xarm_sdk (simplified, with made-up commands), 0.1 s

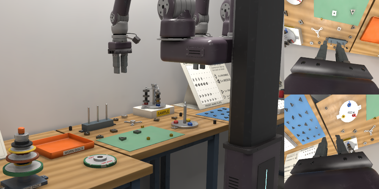R 299 -269 262, 0 0 -100, 20 98 0, 31. L 433 112 262, -1 -1 -100, 0 100 -1, 30. Base. Camera -790 1201 446, 70 -70 -17, -71 -71 0
right.set_servo_cartesian([298.5, -269.1, 261.6, -179.9, -0.1, 168.6])
right.set_gripper_position(283)
left.set_servo_cartesian([432.6, 112.5, 262.4, -179.4, -0.4, 179.9])
left.set_gripper_position(272)
base.move(0.0, 0.0, 0.0)

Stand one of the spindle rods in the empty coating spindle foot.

right.set_servo_cartesian([287.4, -268.9, 210.8, -180.1, 0.5, 164.1])
left.set_servo_cartesian([462.5, 132.5, 220.6, -179.6, 0.3, 179.9])
base.move(-0.1, 0.0, 0.0)
